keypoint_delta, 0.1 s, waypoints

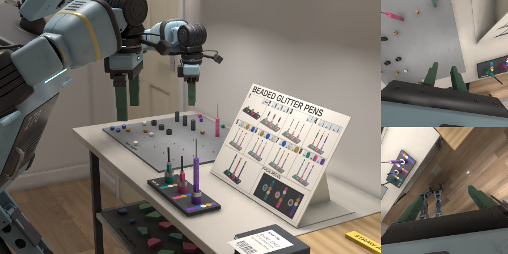R -132 321 1177, 0 100 0, -11 0 -99, 110. L 4 461 1779, 0 100 -1, -5 -1 -100, 32. Base. Camera 1454, 0 30 96, 100 0 0

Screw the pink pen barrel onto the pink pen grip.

R501500501499501500498500500 L539510589516500503488500501 B499500500
